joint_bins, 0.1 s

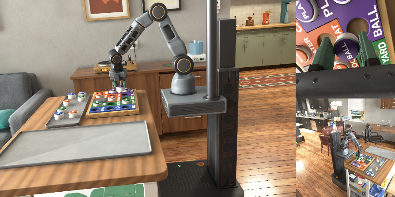R joints 3 16 121 -24 48 -62, 424 -74 892, -7 -30 -95, -97 23 0, 45. Torso joints 440. Base. Camera 337 1562 1291, -4 -96 -29, -100 6 -7

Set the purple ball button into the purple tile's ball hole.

130 125 134 129 126 128 95 128 128 128 128
